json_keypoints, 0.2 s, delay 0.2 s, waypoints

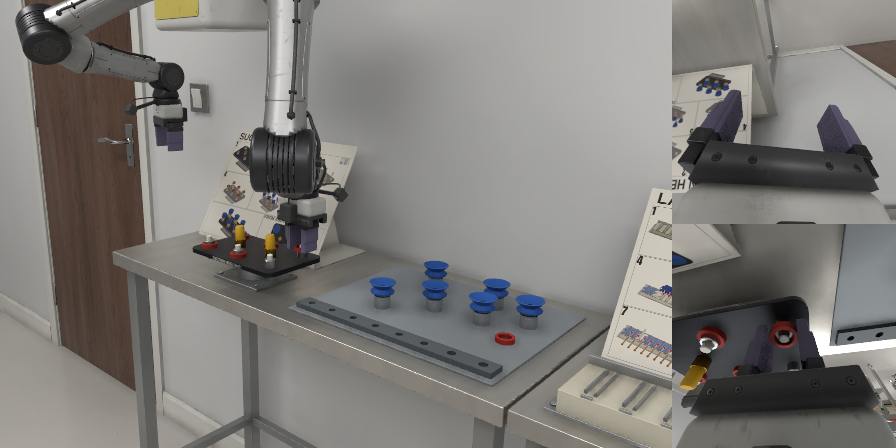R 136 -66 83, 0 0 -100, 30 -95 0, 31. L 24 475 231, 0 0 -100, 0 100 0, 94. Base. Camera -477 -1253 489, 49 83 -26, 86 -50 1
{"right": {"points": [136.4, -66.0, 203.1, 128.6, -41.7, 83.1, 143.8, -90.6, 83.2]}, "left": {"points": [24.4, 474.5, 351.2, 24.3, 531.5, 231.2, 24.4, 417.5, 231.2]}, "base": [0.0, 0.0, 0.000]}

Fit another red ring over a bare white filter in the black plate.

{"right": {"points": [136.2, -66.2, 201.4, 129.9, -43.7, 81.3, 144.2, -88.9, 81.4]}, "left": {"points": [24.7, 474.8, 351.8, 24.6, 531.8, 231.8, 24.7, 417.8, 231.8]}, "base": [-0.2, 0.3, -0.001]}
